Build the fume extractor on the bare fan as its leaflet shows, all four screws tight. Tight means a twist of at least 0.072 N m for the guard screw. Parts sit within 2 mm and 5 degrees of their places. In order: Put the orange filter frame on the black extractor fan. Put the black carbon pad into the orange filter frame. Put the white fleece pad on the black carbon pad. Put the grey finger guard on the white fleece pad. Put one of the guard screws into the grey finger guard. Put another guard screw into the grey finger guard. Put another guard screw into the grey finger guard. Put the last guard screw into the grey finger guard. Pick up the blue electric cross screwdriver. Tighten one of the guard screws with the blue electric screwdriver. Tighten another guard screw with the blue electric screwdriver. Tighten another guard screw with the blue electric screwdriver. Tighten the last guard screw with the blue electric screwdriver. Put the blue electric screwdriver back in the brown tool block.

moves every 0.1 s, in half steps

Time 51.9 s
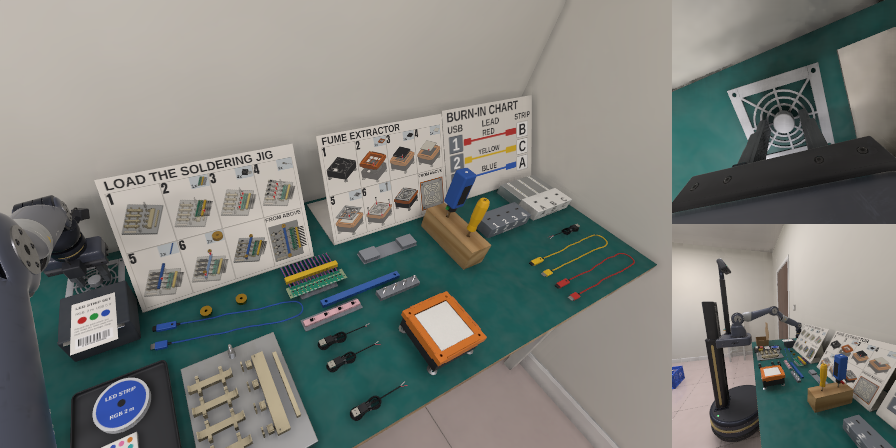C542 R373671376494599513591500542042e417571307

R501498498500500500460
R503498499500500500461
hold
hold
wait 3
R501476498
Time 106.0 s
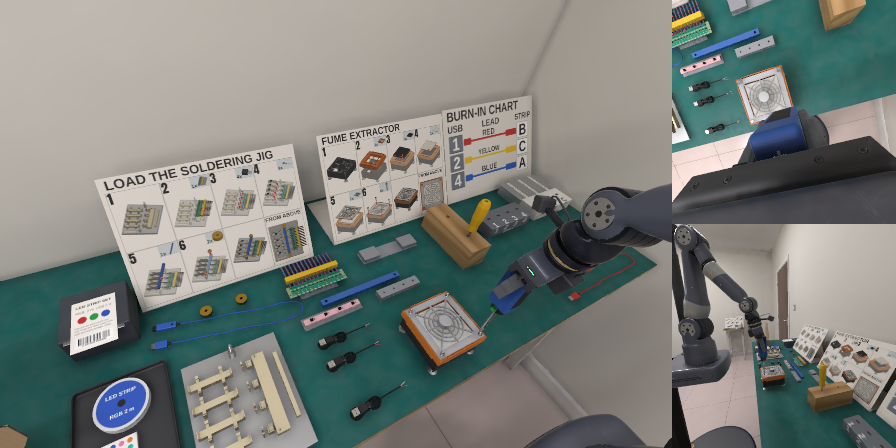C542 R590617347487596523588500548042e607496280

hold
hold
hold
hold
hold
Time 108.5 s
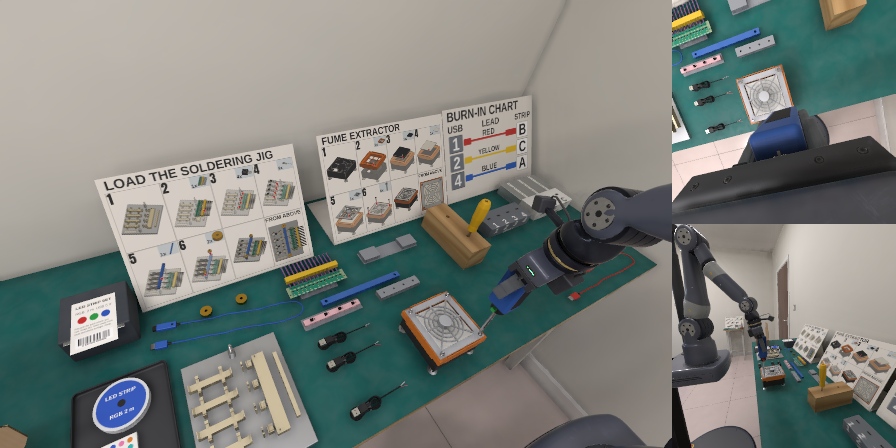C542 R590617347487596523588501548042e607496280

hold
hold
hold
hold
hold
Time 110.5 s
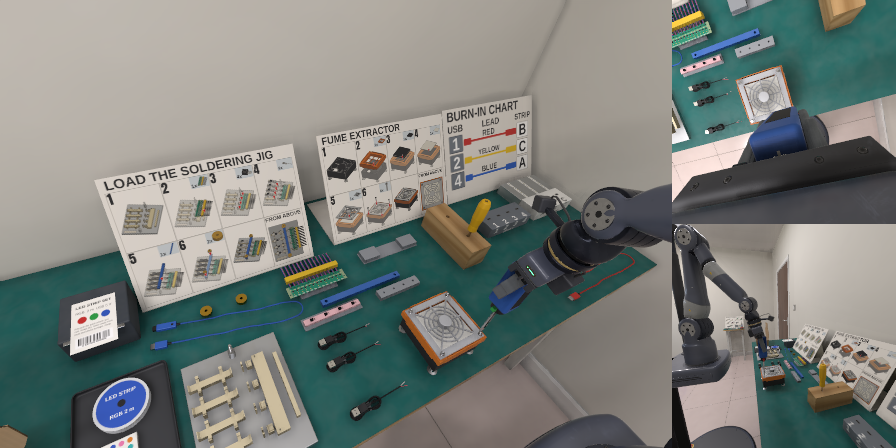C542 R590617347487596523588500548042e607496280

hold
hold
R500508500501496498500
R500500500501494498500
R502492501
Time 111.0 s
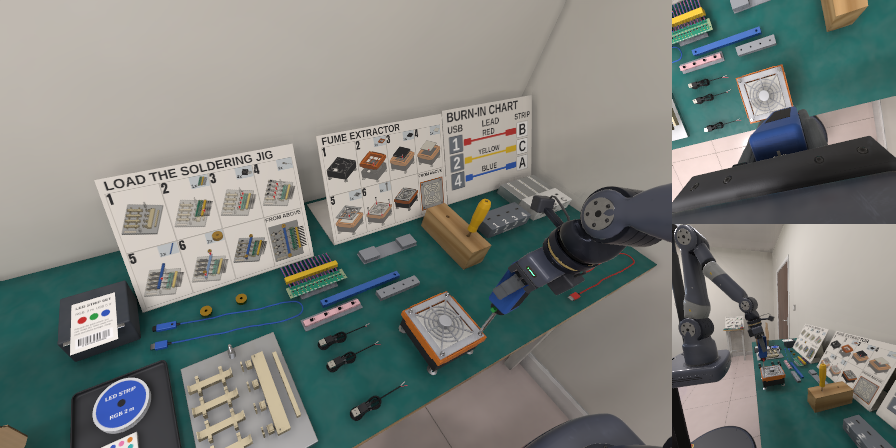C542 R590617347487597523587500550042e607497279

R502484501
R502482501500502500500
R500486500500506500500
R500490500
hold
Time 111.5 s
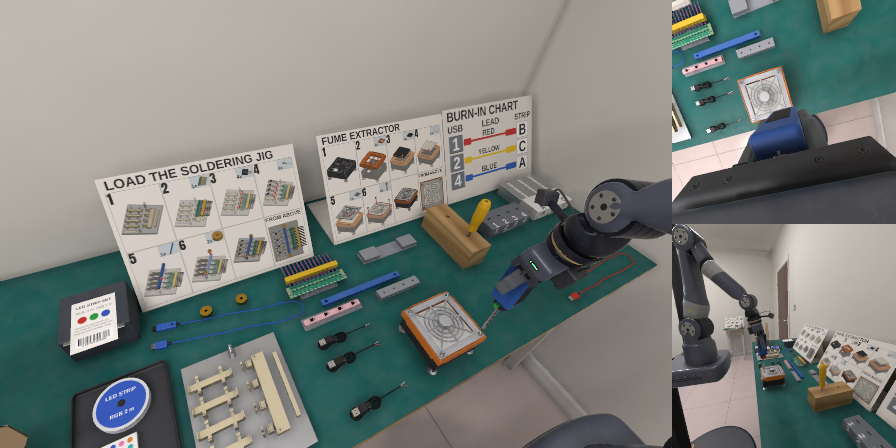C542 R590614347488597523588499548042e608496276

hold
hold
R502504501
R502510501
R501512498
R501510498
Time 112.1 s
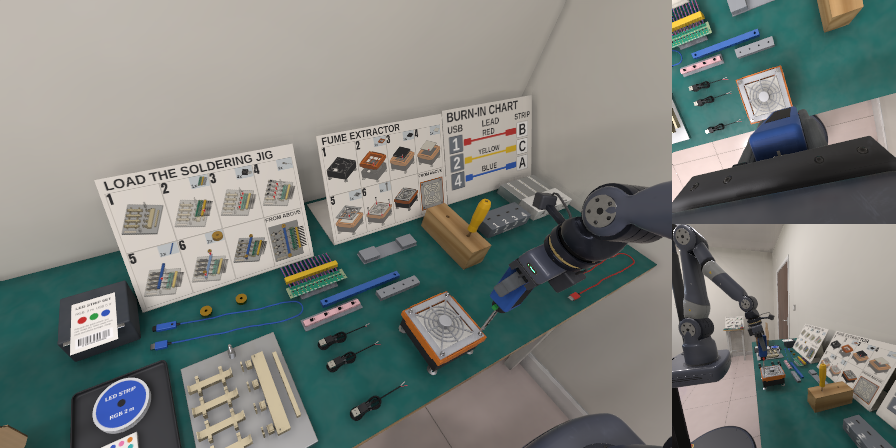C542 R590616347488597523588499548042e607496278

R501508498
R502506501
R502506501
R500506500
hold
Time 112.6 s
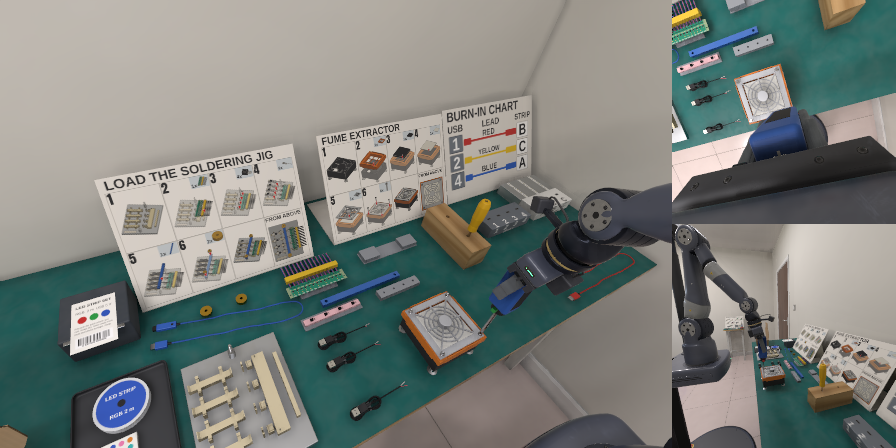C542 R590618347488597523588499548042e607496280

hold
hold
hold
hold
hold
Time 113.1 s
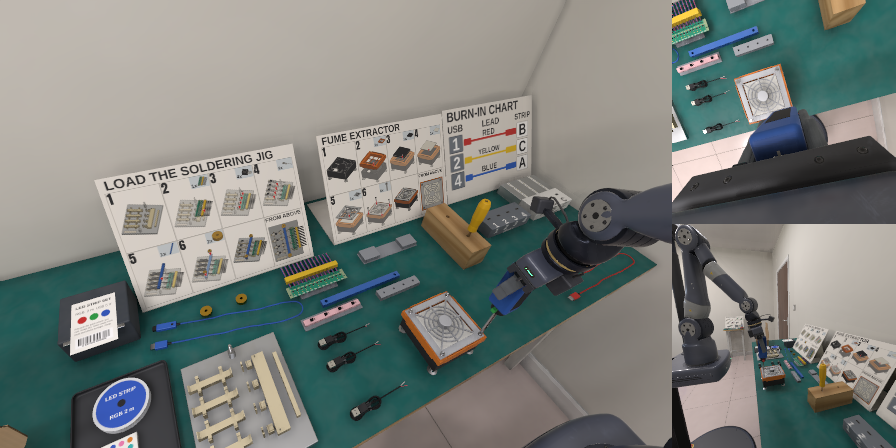C542 R590618347488597523588499548042e607496280

hold
hold
hold
hold
R502504501
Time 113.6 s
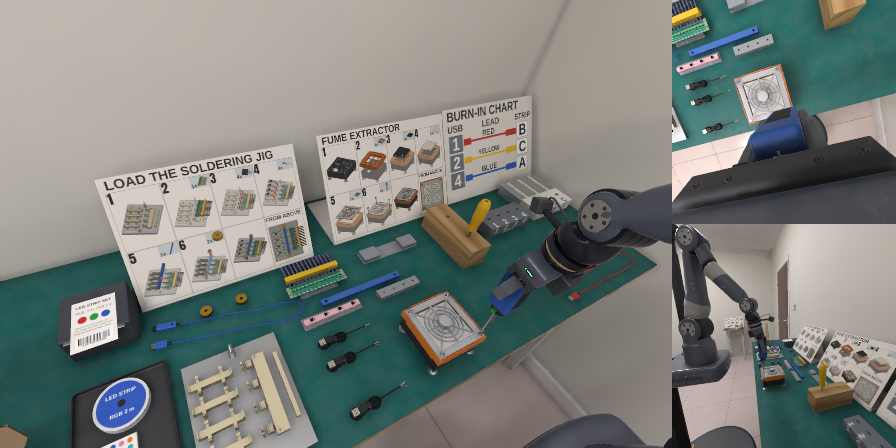C542 R590618347488597523588499548042e607497280

R503506499
R503508499
R502510501
R502512501
hold
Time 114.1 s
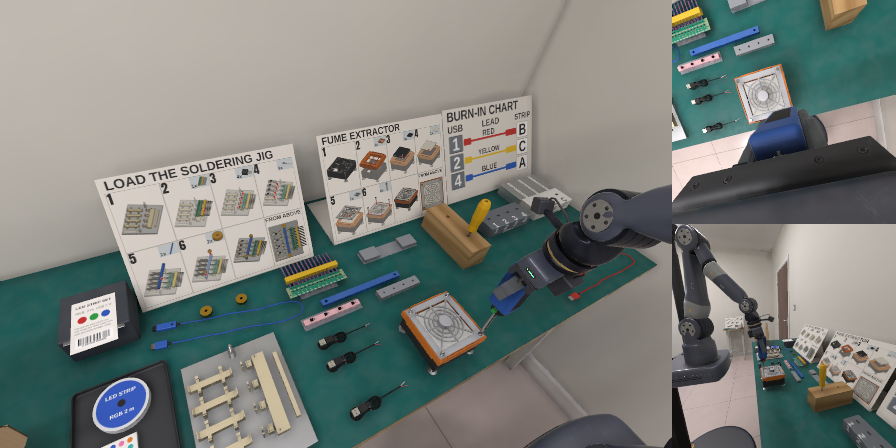C542 R590618347488597523587500549042e607496281

hold
hold
hold
hold
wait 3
R500506500500498500500
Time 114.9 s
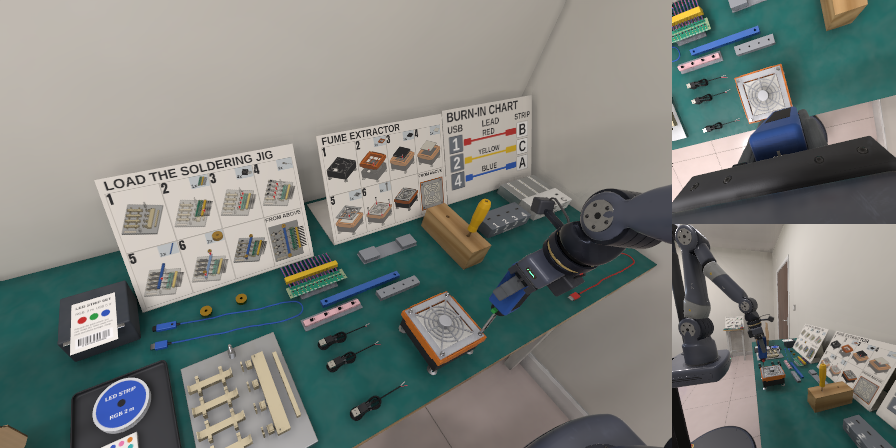C542 R590618347487597523587500549042e607497280

R500498500500494500500
R500488500500494500500
R500478500
R497468497
R488464491
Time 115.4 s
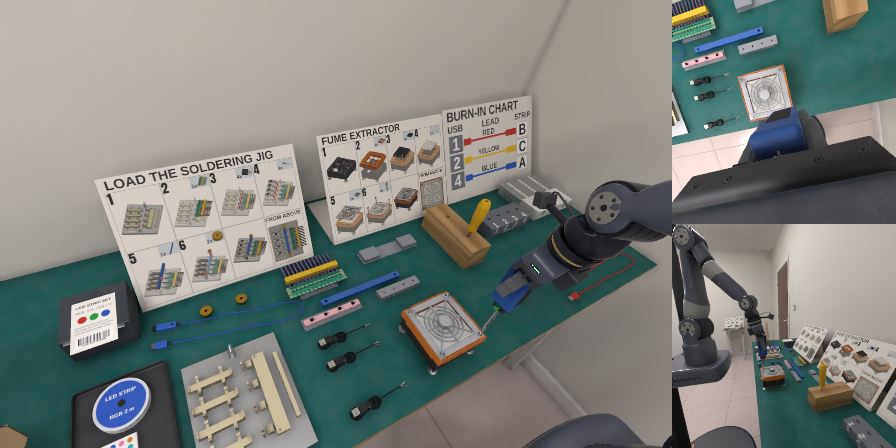C542 R590614347487597522585500552042e608496276

R459470478500504500500
R429480462500506500500
R413496452500504500500
R415508453499504502500
R436518465499504502500
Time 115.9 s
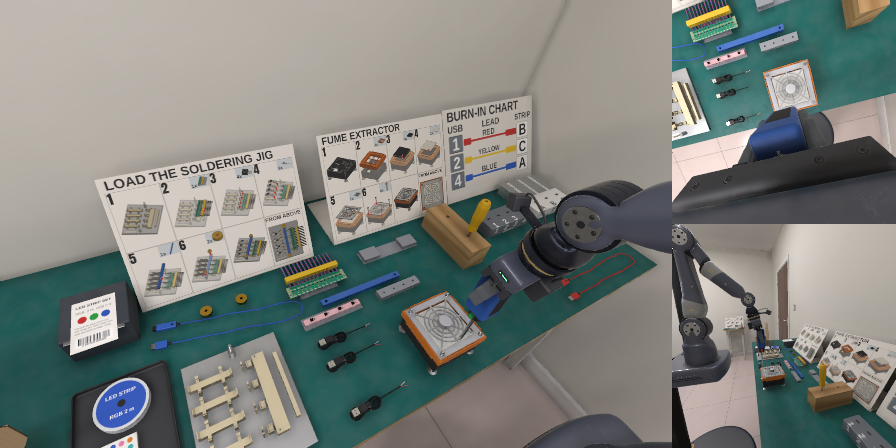C542 R571611337488597523587499549042e608496270

R463522480
R485514490
R497504497
hold
hold
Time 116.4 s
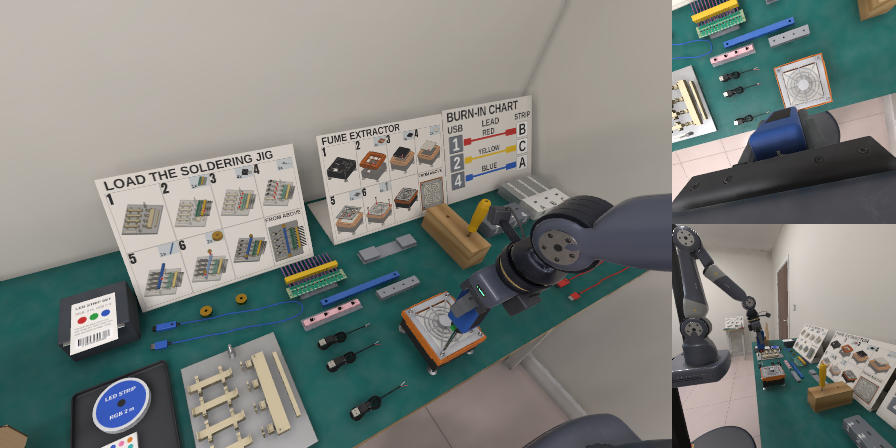C542 R566614334488597523588500548042e606496273

R504502500
R505508498
R503510499
R503508499
R503508499
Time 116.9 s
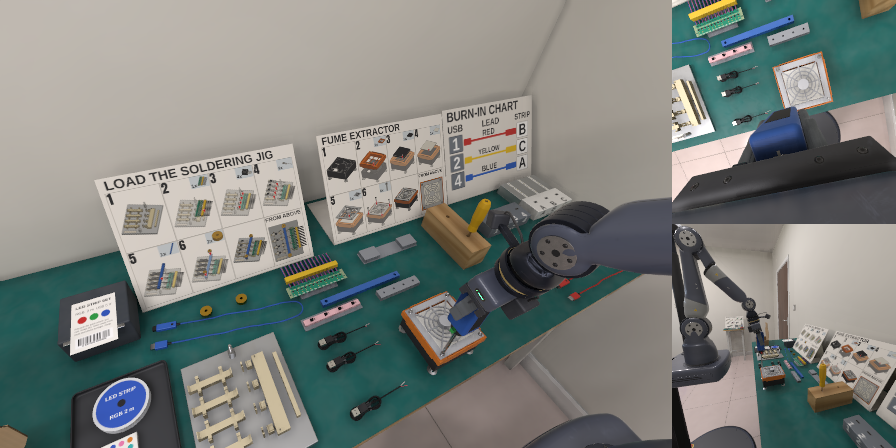C542 R566617334488597523588500548042e605496275

R502508501
R502510501
R502514501500502500500
R503516499
hold
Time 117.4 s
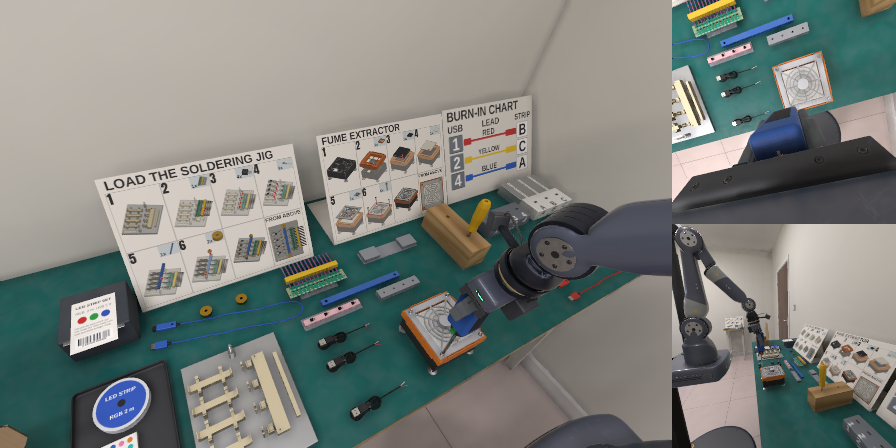C542 R567617334488597523588500547042e604496276

R500516500
hold
R502516501
hold
hold
